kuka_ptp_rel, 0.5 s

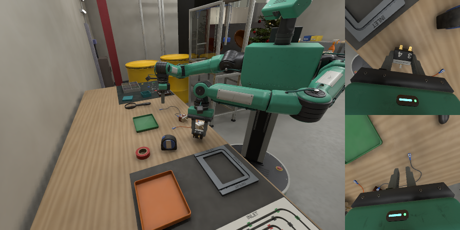R joints -30 71 43 119 77 -106 67, 383 -565 78, 5 -5 -100, -79 -62 -1, 18. L joints 82 -15 -86 70 -110 94 93, 541 -236 41, 17 3 -99, 16 -99 0, 45. Torso joints 546. Camera 1108 10 479, -72 -50 -48, -55 83 -4

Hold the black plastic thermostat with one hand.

L: PTP_REL {A1 1.04, A2 1.31, A3 -0.95, A4 -0.41, A5 5.45, A6 -9.26, A7 -54.65}
L: GRIP(31.5)
